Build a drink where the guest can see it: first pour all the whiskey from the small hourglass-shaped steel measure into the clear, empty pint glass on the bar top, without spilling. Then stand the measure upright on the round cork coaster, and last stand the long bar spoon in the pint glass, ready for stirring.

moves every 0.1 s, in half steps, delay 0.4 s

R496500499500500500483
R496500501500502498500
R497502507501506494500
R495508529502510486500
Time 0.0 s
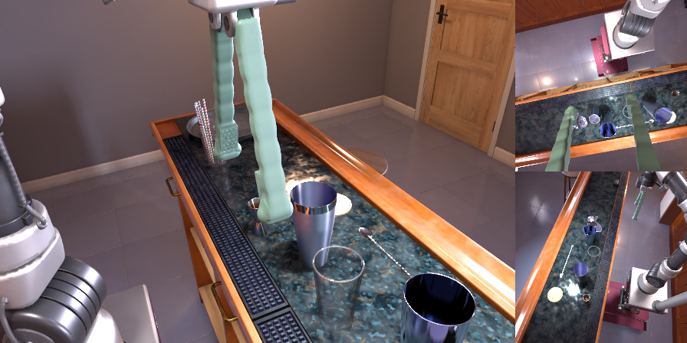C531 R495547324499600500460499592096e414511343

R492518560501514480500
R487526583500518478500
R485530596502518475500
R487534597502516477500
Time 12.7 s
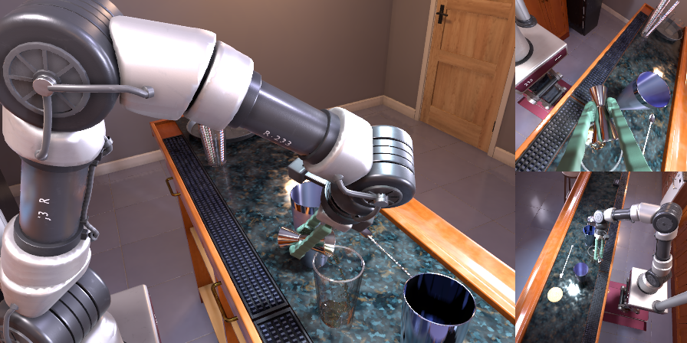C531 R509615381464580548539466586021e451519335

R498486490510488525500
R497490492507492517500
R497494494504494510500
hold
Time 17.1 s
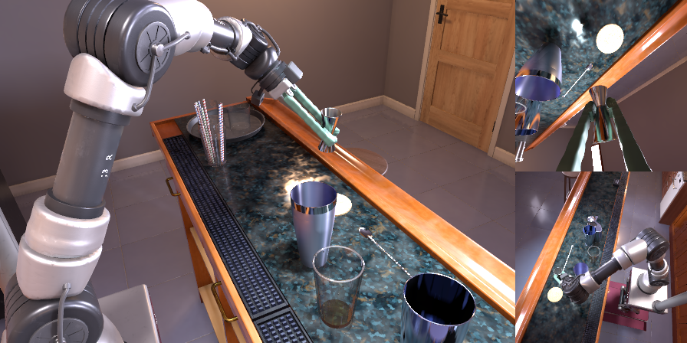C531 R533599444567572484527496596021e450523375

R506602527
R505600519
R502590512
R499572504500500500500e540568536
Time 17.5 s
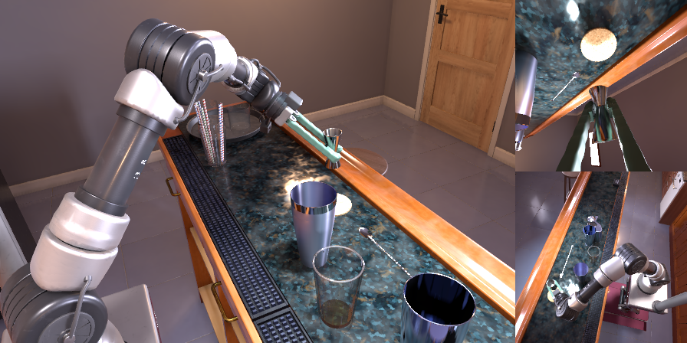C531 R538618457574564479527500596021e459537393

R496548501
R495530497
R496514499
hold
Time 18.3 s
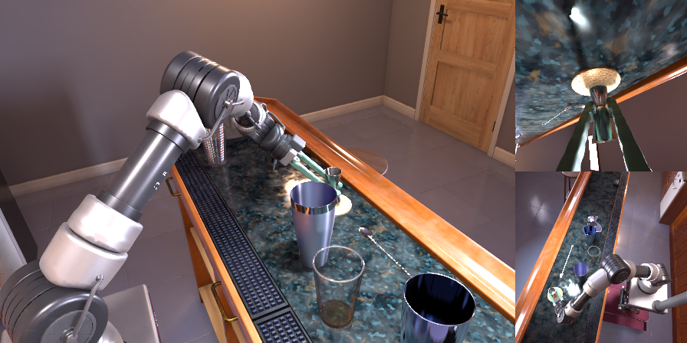C531 R539645462574564479527500596021e467552405

R495502497
R498506498
R498510498
R496510499
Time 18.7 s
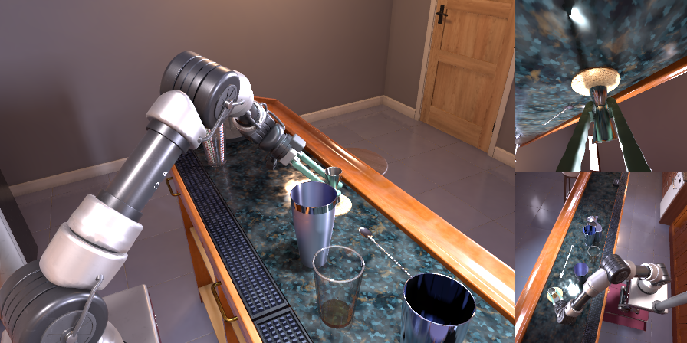C531 R539645462574564479527500596021e467552405

R496510499
R496508499
R496510499
R496498499
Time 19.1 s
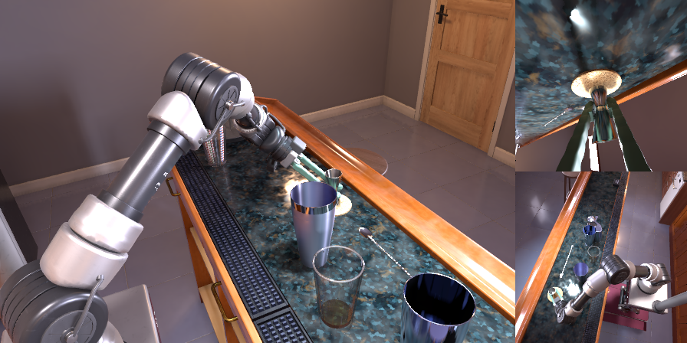C531 R539647461574564479527500596021e467553405

hold
hold
hold
hold
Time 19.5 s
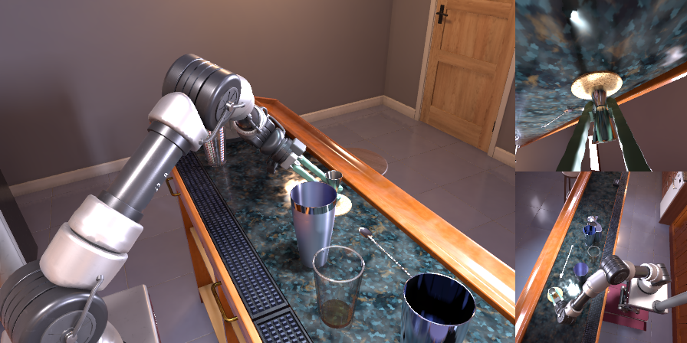C531 R539647461574564479527500596021e467553406

hold
R496498499500500500540
R496498499500500500540
R496498499500500500540
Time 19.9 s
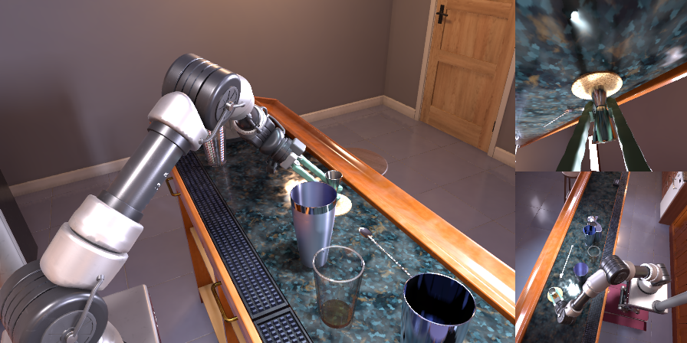C531 R539647461574564479527500596021e467553406

R496498499500500500530
hold
hold
R494492499
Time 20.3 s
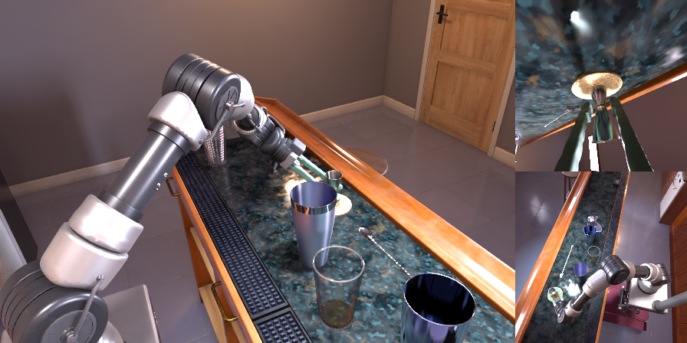C531 R539647461574564479527500596048e467553406

R492478499
R488454500
R483426497
R480406491
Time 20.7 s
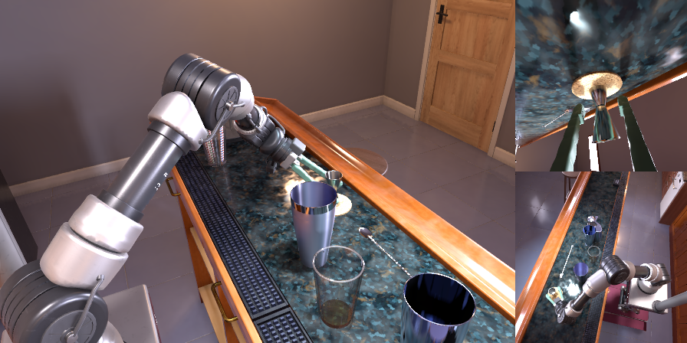C531 R539647461574564479527500596065e467553406

R483396482502504502500
R491398469507510507500e509478466
R501402457510514513500e518482459
R513414441513520516500e524490460
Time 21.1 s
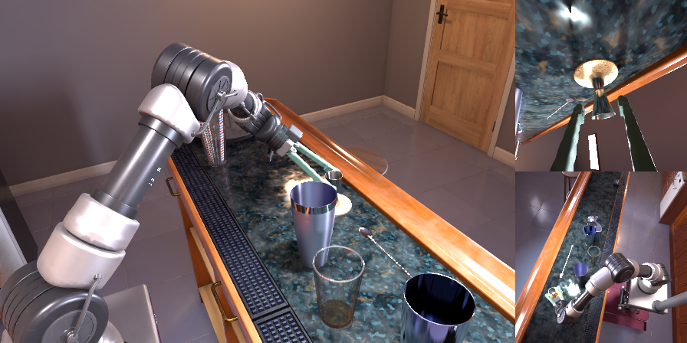C531 R537635461574564479527500596065e464548403

R520428434517524519500
R525446429518526521500
R528462425518528521500
R530478424517528519500
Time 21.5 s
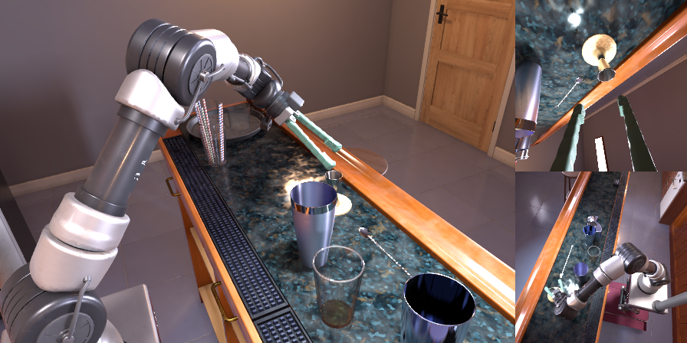C531 R536614454568570478534497594065e460537393

R533488426519526519500
R535500426520526521500
R536508425518526521500e573544478
R539518427518526521500e580550479
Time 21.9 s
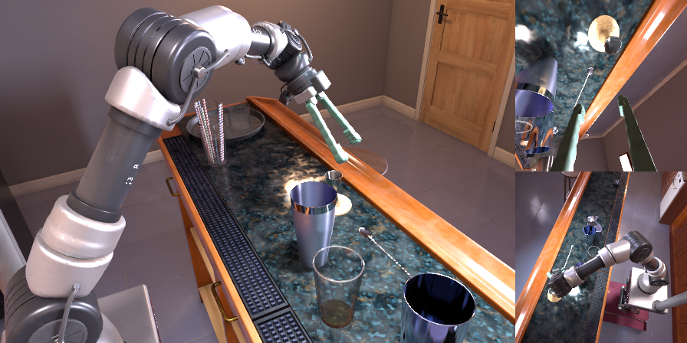C531 R542604439551582476553491584065e461531380

R535528429517526519500e578554481
R535536429517526519500
R535546429517526519500
R534558436517526519500
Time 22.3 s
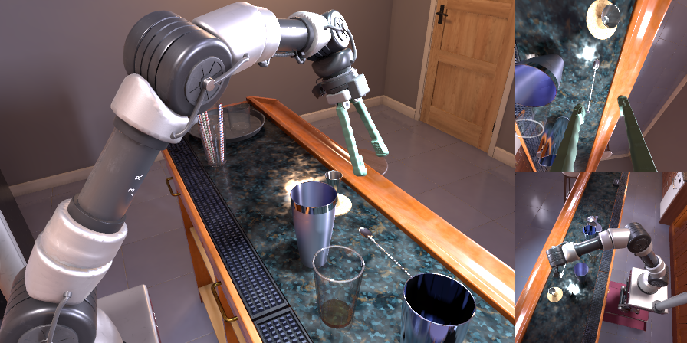C531 R550605423533592480570490571065e467531370

R531572440517524519500
R526582449517522516500
R518586461512516512500
R509574478507510507500
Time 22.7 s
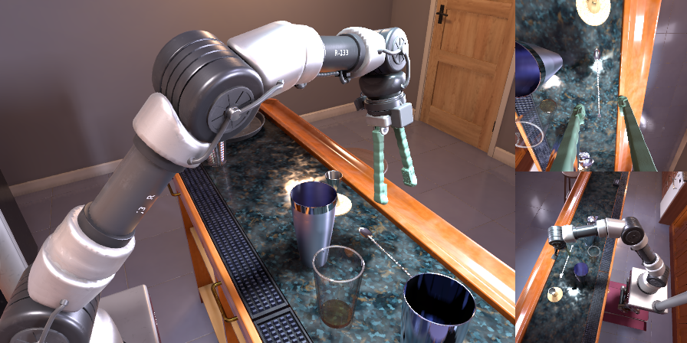C531 R559614409515598487584494554065e477536361

R501552492e552562508
R497526496e540552512
R495508497
hold
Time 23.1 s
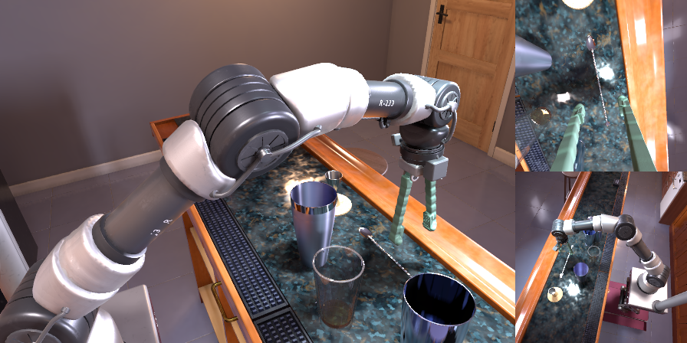C531 R565632399502600496591500541065e487545354

hold
hold
hold
R496508499500500500460
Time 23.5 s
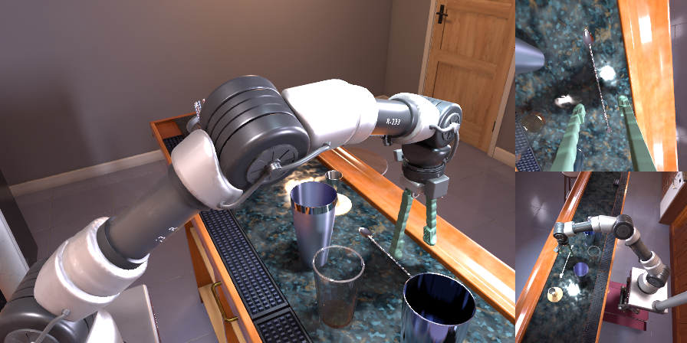C531 R565638399502600497592500540065e490548352

R496520501500500502460
R496536503500500502460
R496546503500500500460
R496548501
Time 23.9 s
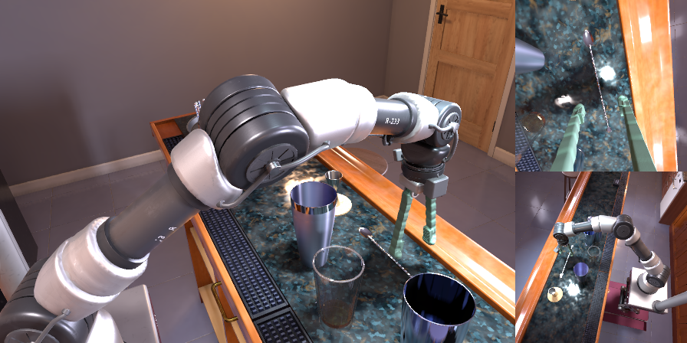C531 R565638399502600497592500540065e490548352

R496544499
R496534499
R496526499
R496520499
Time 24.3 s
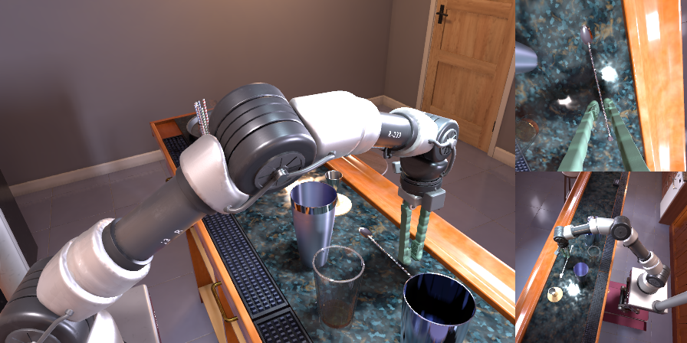C531 R565646399501600497592501540008e492550353

R496516499
R498512498
R498512498
hold
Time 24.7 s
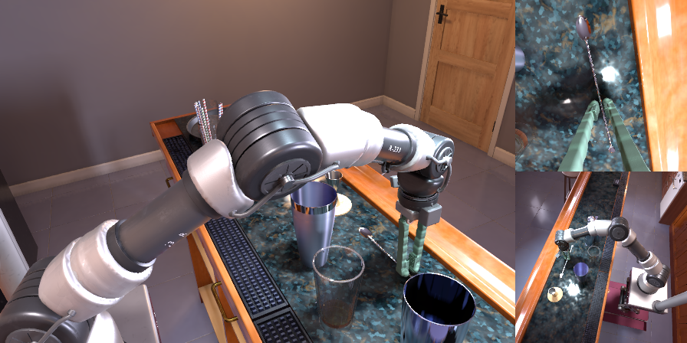C531 R565654399501600497592501540008e494553354

hold
R498512498500498500495
hold
R498512498500500500500
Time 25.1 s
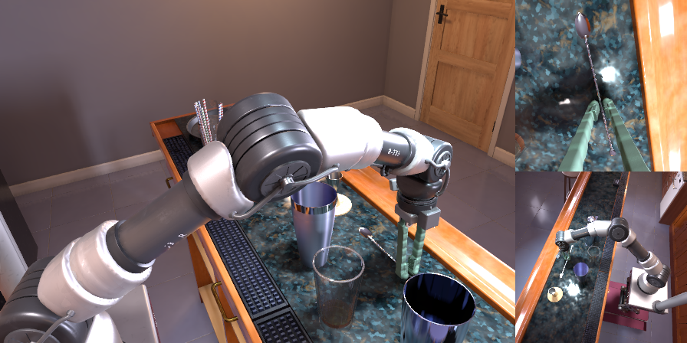C531 R565655399501600497592500540008e494554354

hold
hold
hold
R500502500
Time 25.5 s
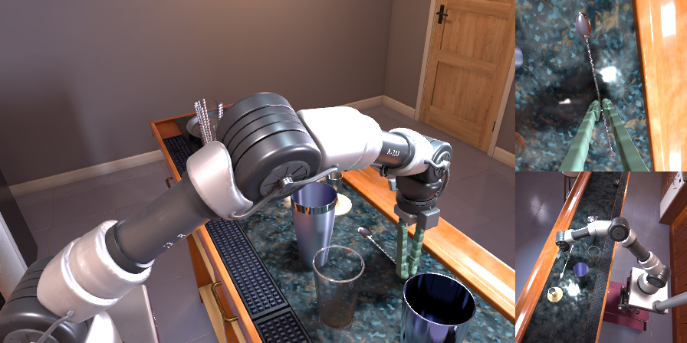C531 R564655399501600497591500541002e494554354

R500486500
R500460498
R493432497e512518510
R489408494e508510509
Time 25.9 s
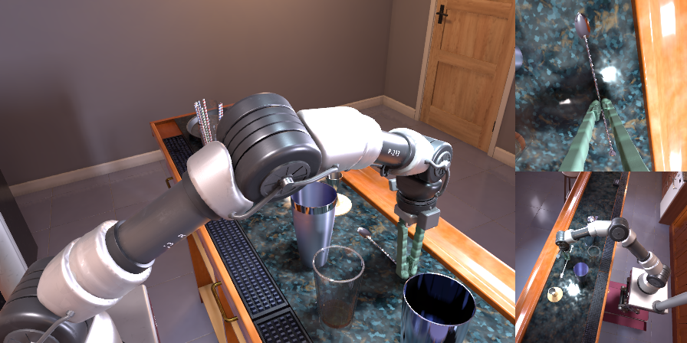C531 R564655399501600497592501540001e494554354

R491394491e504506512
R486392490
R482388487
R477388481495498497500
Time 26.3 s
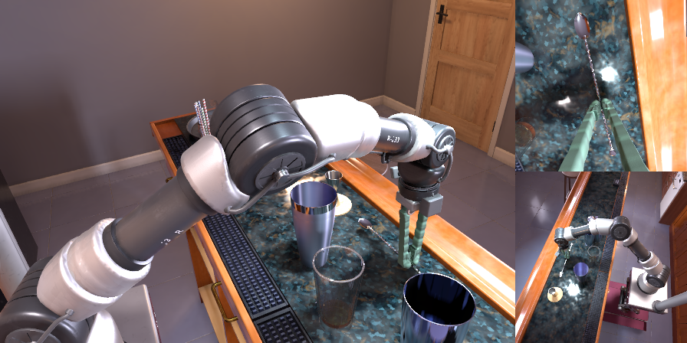C531 R564645399501600497592500540001e492551353

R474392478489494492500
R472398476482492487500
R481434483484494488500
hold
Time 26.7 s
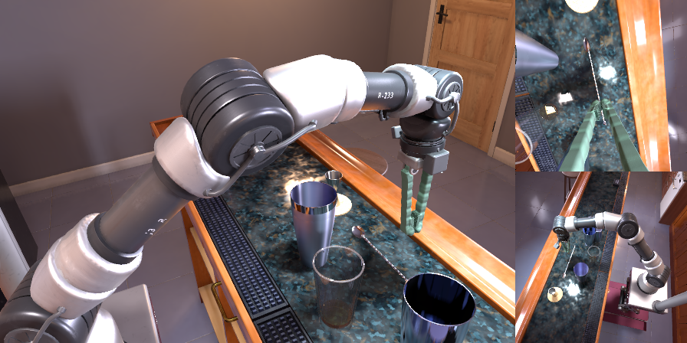C531 R562622397502600497591500540000e485542351

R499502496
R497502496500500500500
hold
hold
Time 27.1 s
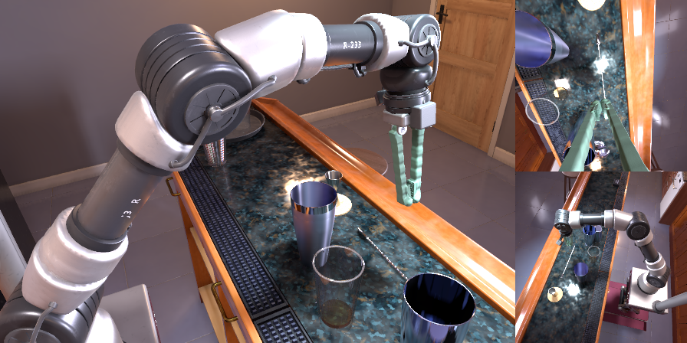C531 R558605393510599487589497545000e475533353

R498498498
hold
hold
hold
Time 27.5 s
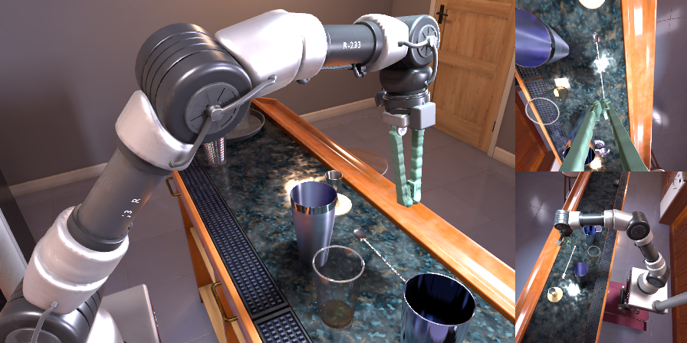C531 R558605393510599486590497544000e474533353

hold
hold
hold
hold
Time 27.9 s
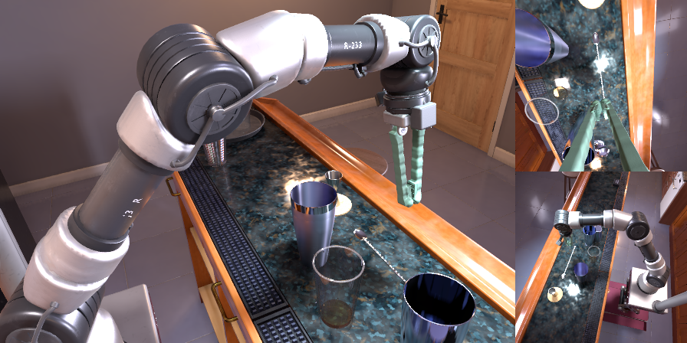C531 R558605393510599486590497544000e475533353

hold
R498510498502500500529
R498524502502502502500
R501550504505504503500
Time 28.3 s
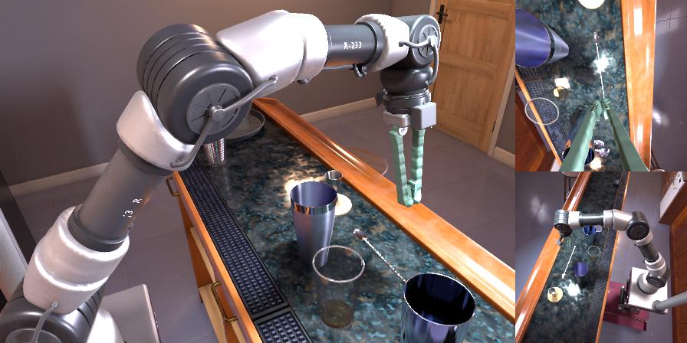C531 R558605393510599486590497544000e475533353

R503572508507504505500
R506588509509504507500
R506594509511506506500
R503586508511506504500e568570507
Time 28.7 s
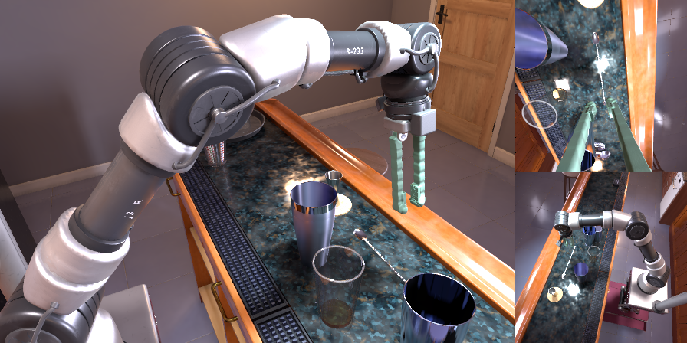C531 R558609394509599487590497543029e475533353

R503566506509504503500e562566506
R500544502507502503500
R498526502504502501500
R496512501
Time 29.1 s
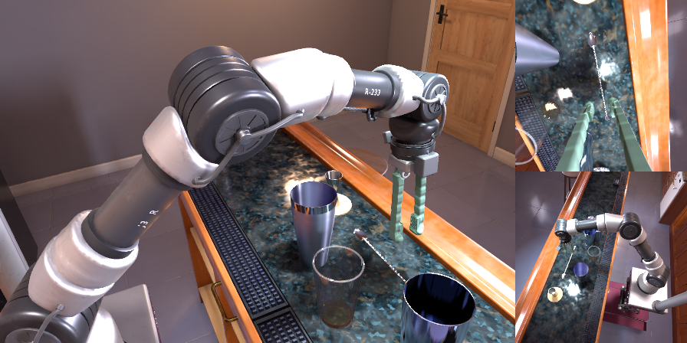C531 R560629396503600493592500540029e482539353

hold
hold
hold
hold
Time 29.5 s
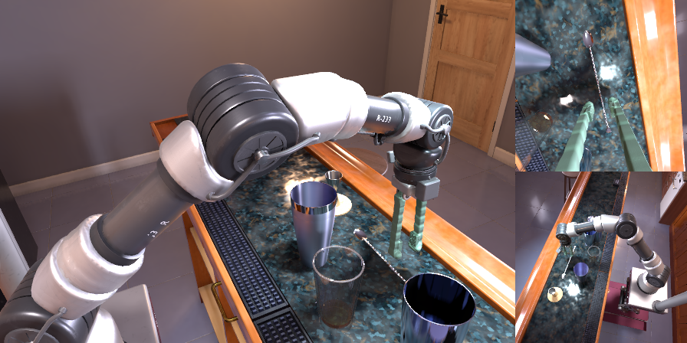C531 R561638397501600497593500537029e487544351

R498498498
hold
R498496498
R498496498
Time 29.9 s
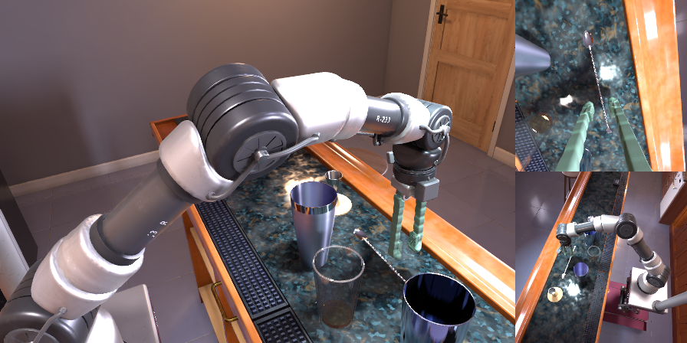C531 R561638397501600497593500538029e487544351

hold
hold
R494508499500500500480
R492518501
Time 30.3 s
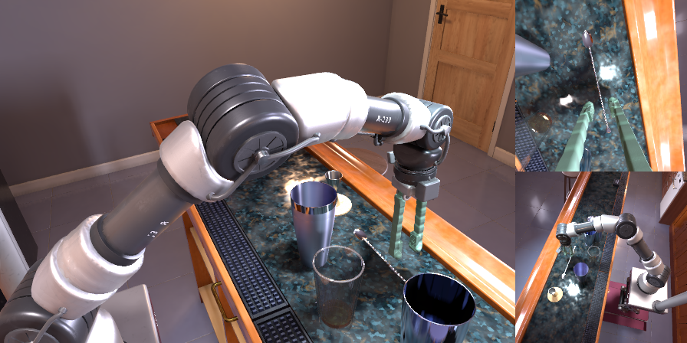C531 R561638397501600497593500538029e487544351

R492534503
R494546503502498500500
R496548501
R496544499
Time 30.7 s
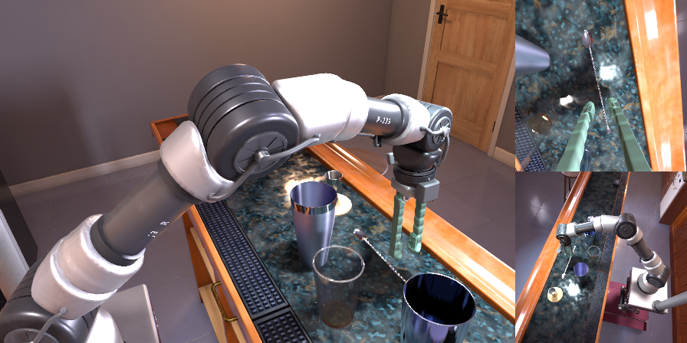C531 R561639397501600497593500537017e487544351

R496534501500500500500
R494526501
R496520499
R497516496
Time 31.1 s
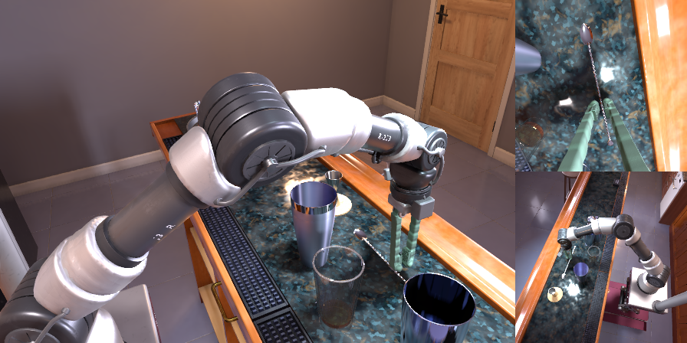C531 R560649398501600497592500538008e489547352

R498512498
R496512499
hold
hold
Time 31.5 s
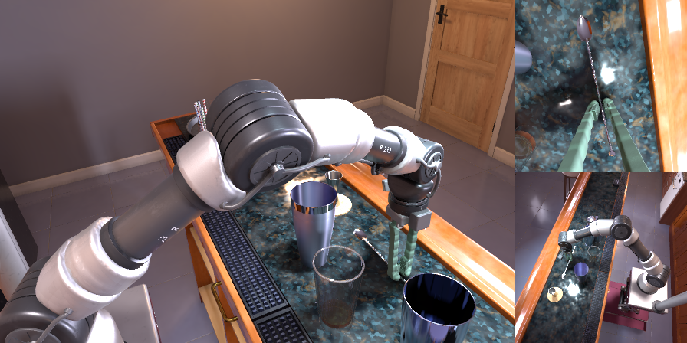C531 R560655398501600497592500538008e491549353

R496512499500500500495
hold
hold
hold
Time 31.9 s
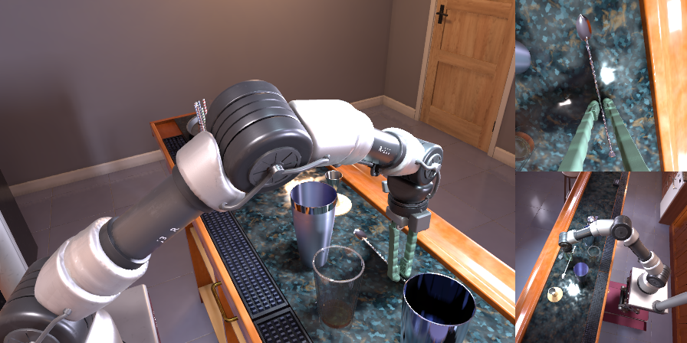C531 R560655398501600497592500538008e491550353

hold
hold
R500502500
R500490500
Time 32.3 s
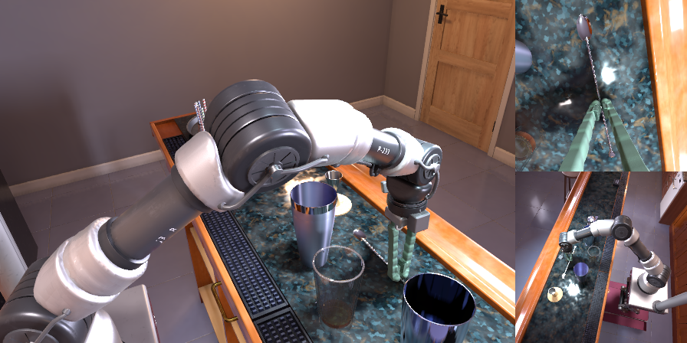C531 R560655398501600497592500538002e491550353

R500466500e522528509
R495438497
R493416493
R491404493
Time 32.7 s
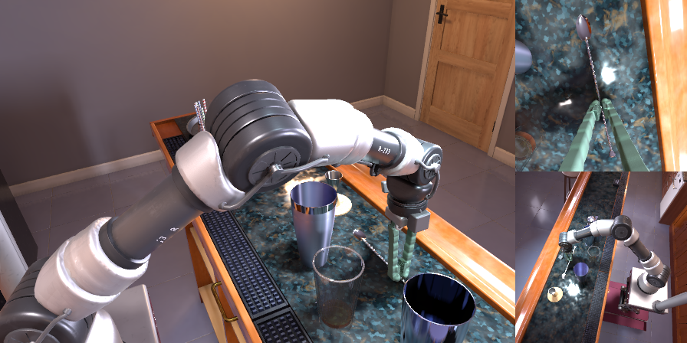C531 R560655398501600497592500538002e491549353

R489398494
R486396490
R483392484498500498500e502506512
R479396481493498495500e501502516
